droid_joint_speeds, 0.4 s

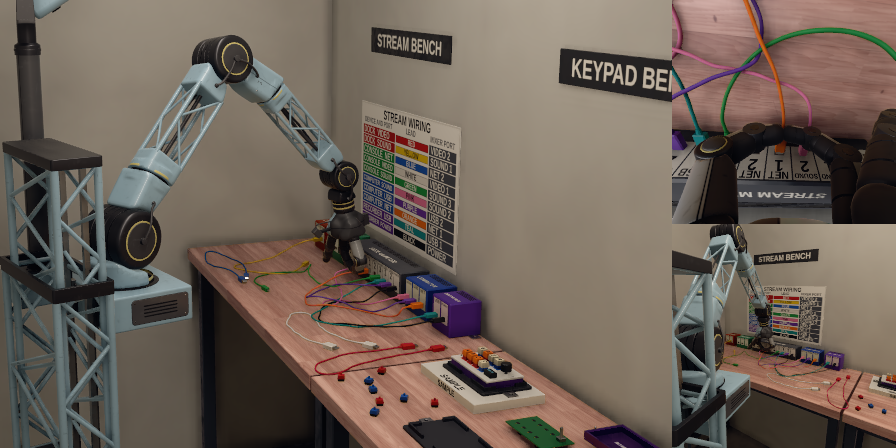R joints -17 36 -14 103 12 32 -81, 769 66 42, 18 -2 -98, 22 98 3, 0, tips 0 -11 159, 30 122 159, 0 7 162, -30 125 157. Torso joints 469. Base. Camera -899 -2158 818, 57 79 -23, 81 -58 1

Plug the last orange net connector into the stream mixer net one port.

[0.03, 0.03, 0.01, -0.06, 0.00, 0.03, -0.01, 1.00, 0.000, 0.004, -0.007, 0.000, -0.013, 0.011, 0.000, -0.016, -0.011, 0.000, -0.015, 0.012, 0.000, 0.000, 0.000, 0.000]
